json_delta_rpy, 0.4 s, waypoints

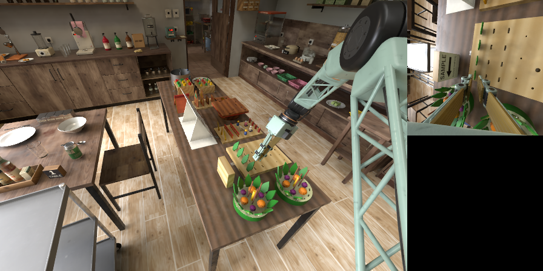R 742 390 102, -39 25 -89, 73 -50 -46, 17. Base. Camera 48 261 788, 62 45 -64, 59 -80 0

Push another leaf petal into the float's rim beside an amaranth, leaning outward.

{"arm": {"position": {"x": -13.8, "y": 8.6, "z": -29.6}, "rotation": {"roll": 0.9, "pitch": 0.1, "yaw": -0.7}}, "base": {"forward": -0.1, "left": 0.2, "turn_left": 0.0}}
